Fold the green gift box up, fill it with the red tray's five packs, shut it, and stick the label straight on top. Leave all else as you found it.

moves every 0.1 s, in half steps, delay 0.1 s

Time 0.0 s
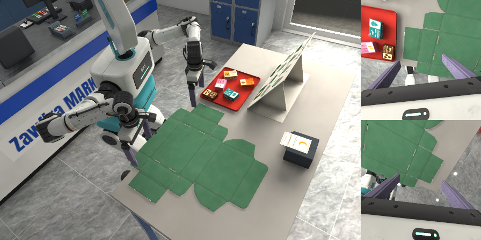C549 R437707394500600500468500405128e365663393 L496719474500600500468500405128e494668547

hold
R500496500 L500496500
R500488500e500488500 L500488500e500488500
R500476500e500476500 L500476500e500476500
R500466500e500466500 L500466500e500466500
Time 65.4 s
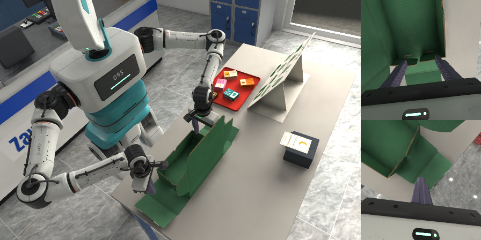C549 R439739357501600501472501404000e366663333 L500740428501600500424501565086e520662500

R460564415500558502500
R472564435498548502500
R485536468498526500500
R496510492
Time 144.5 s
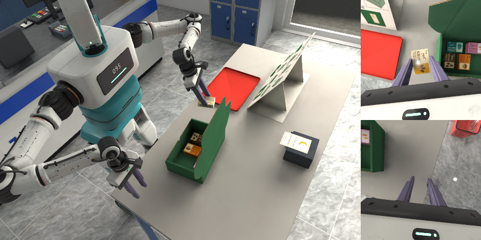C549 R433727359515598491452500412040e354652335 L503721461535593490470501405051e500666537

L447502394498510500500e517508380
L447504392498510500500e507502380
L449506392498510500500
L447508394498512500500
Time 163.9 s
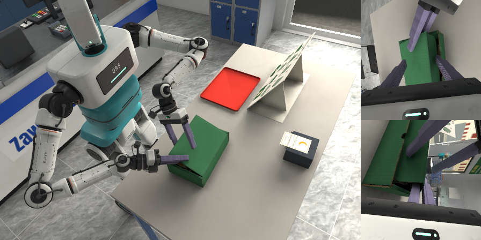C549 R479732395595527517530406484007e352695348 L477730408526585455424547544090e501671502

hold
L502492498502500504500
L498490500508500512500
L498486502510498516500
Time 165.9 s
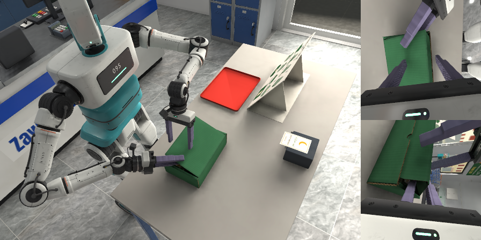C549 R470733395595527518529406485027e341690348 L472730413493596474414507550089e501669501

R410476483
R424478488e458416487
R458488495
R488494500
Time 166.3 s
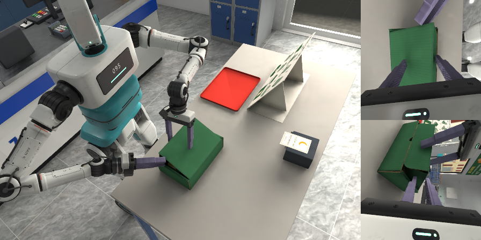C549 R452728391595527518530406485026e331674346 L472730413493596474414507550089e501669501

hold
hold
hold
L490514506500516500500
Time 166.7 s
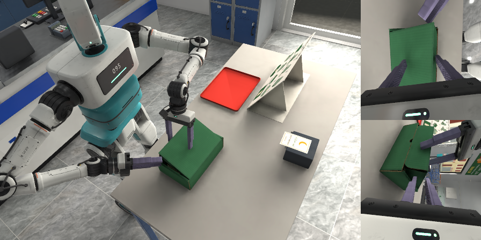C549 R452728392595526518529406485026e331674346 L472730413493596475414507550089e501669501

L482526511500530500500
L484530512500522500500
L488532508
L494526504
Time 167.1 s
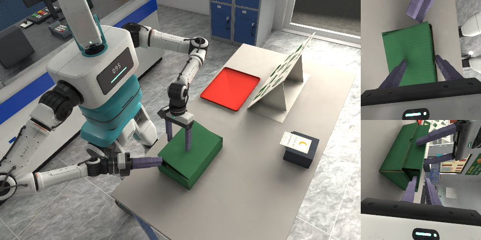C549 R452728392595526518529405485026e331674346 L469734414490596475422508562089e501671502

L496522502
L498520502
L500516500
L500510500
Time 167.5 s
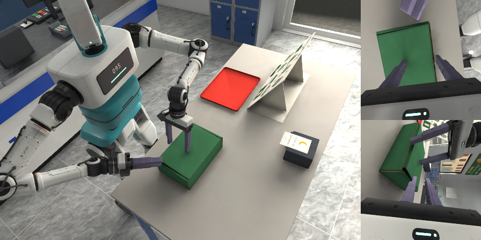C549 R452728392595526518529405485026e331674346 L469739415490596475422508562089e500674503

L500502500
L500486500
L500474500
L500480500
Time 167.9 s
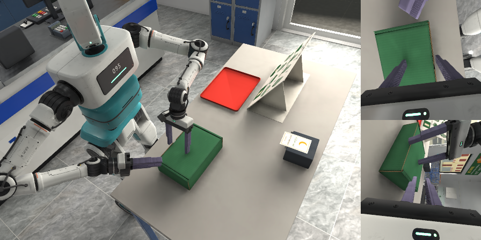C549 R452728392595526518529405485026e331674346 L469737415489596476422507562089e500673502

L500494500
hold
hold
R504504496 L529484519506500498460e508476510
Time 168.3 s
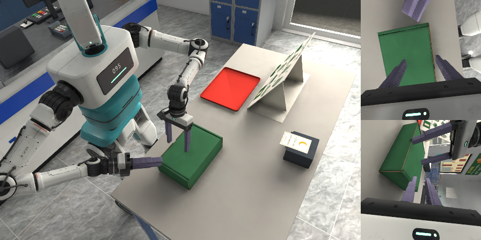C549 R452728392595526518529405485026e331674346 L469736415489596476422507562089e500672502

R508506494 L559470540514500494460
R510506494 L575474548516500492460
R510506494500500502474 L575488550516498492500
R508506494504502512500 L565496542514498494460
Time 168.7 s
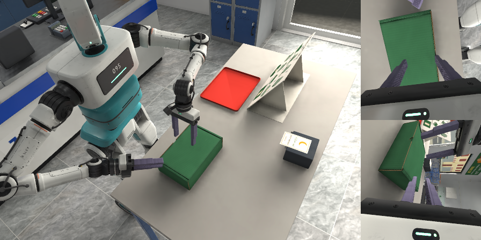C549 R453729391595526518529405485026e331676347 L479732422493598483422505562075e502666506

R506504496505504522500 L549500531510500496460
R506502498507504526500 L543502527510500496460
R504504496507506528500 L541504527510500494460
R504506496507506530500e531476479 L541510527508500494469
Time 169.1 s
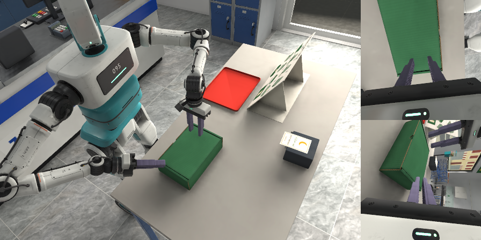C549 R455730390590540517543412480000e336672343 L492731430496600493422501562019e503664510

R504506496507506530500 L541516527508500496500
R504506496507508530500e535488483 L541518527510498496500
R506508496507510536500 L527512519
R508506496509512542500 L512504508502500498500
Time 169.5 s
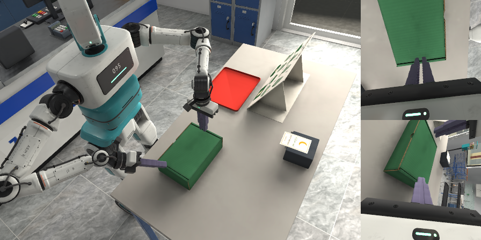C549 R456731388579559514561425473000e344669339 L501734436499600499421500562000e503664512

R506508498511516548500e577514482
R508508496509518550500e597512483
R508508496505518550500e610516491
R508508496503520552500
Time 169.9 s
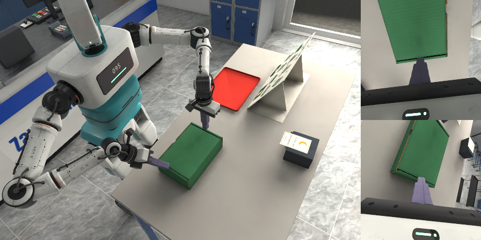C549 R458733387555583510579452461000e363673336 L501735437500600500421500562000e503664512

R508506494503524552500
R508506494501524550500
R508508494497524550500
R508508494495524550500
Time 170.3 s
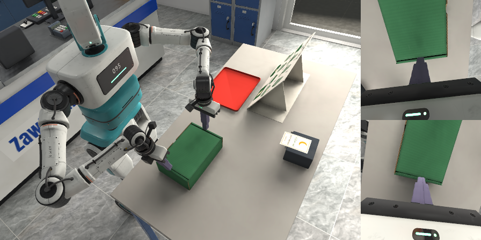C549 R460734386522598505583484447000e389675339 L501735437500600500421500562000e503664512

R508514496493520538500 L500510500
R502528498495510518500 L500526500
R498534498 L498534500
R500530500 L498528500
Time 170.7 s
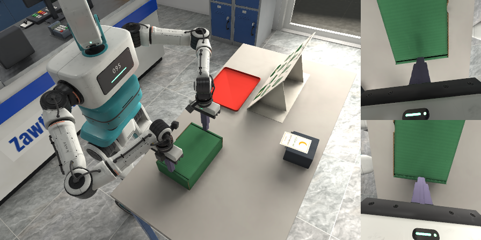C549 R461738386499600500578501438000e399676344 L501738437500600500421500562000e503666512

R500524500 L500522500
R500528498 L502526500
R500530498 L502528500
hold
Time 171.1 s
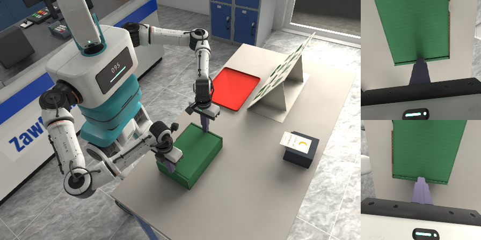C549 R461739386501600500578499438000e399676344 L501739437500600499421501562000e503666512

R500522498 L502520500
R500508498 L502504500
R500492498 L502490500
R500478498 L500476500e504478502
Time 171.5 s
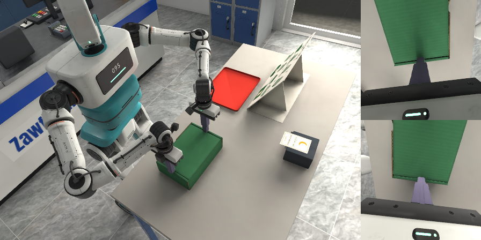C549 R461739386499600500578501438000e399676344 L501739437500600500421500562000e503666512

R500474500 L500472500e502480498
Le500494498
hold
hold
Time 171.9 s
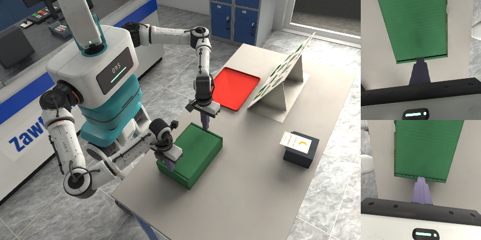C549 R461735386500600500578500438000e400675344 L501735437500600500421500562000e503664512

hold
R491490464508494490540 L542494493490498484530
R482484427517488480500 L586490484481498469500
R475482411519486475500 L603488479477496463500
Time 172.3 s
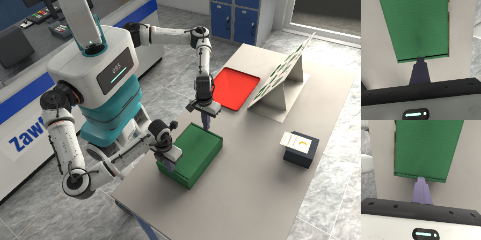C549 R461735383502600502579500439000e396674342 L505735436504600497421505561000e503663513

R476482413519488475500 L603488479475496463500
R478480415519488475500 L603490481475496463500e499500534
R478480415517488474500 L605490479475496463500e499500528
R478482413515488472500 L605488479473498463500
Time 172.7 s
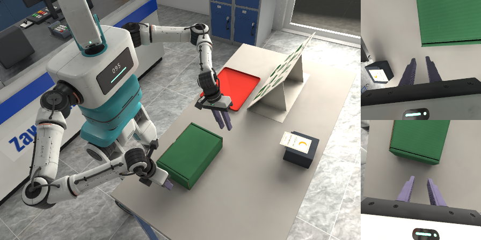C549 R456730364520596518584492447040e369670335 L527732432531593481425536555030e503663520

R480484417515488474500 L605488481473498463500
R487488450508492484500 L603488481473496463500
R496496484 L603490479473496463500
L605490479473498463500
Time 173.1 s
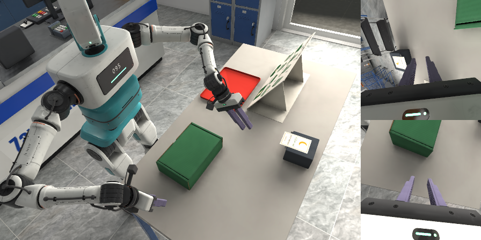C549 R452727348534589530586483452040e354665336 L553729427557573464440568542030e502668525

L605488479473498463500
L603488479473498463500
L595490481475498467500
L558496490485500480500
